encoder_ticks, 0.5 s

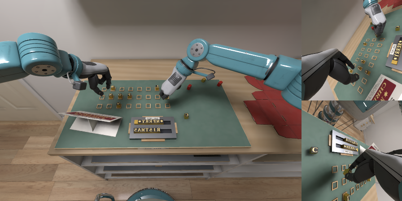R joints 87 29 -89 81 110 -65 -95, 513 -68 88, 33 12 -94, -66 74 -13, 4, tips 15 32 125, 15 60 126, 7 44 65. L joints 96 57 -91 123 63 -61 46, 477 171 166, 0 -1 -100, -89 46 0, 11, tips 15 -28 124, 16 -65 126, 6 -43 74. Torso joints 310. Base. Head 0 52. Camera 143 0 519, 62 0 -78, 0 -100 0
3033,2377,1037,2970,3305,1307,972,4,15,32,125,15,60,126,7,44,65,3143,2694,1016,3451,2765,1352,2577,11,15,-28,124,16,-65,126,6,-43,74,310,0,0,2048,2047,2635

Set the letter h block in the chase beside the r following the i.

3034,2383,1009,3183,3305,1173,750,0,15,42,123,17,52,124,6,44,64,3142,2694,1015,3451,2763,1352,2577,11,15,-29,124,16,-65,126,6,-43,74,311,0,0,2048,2045,2635
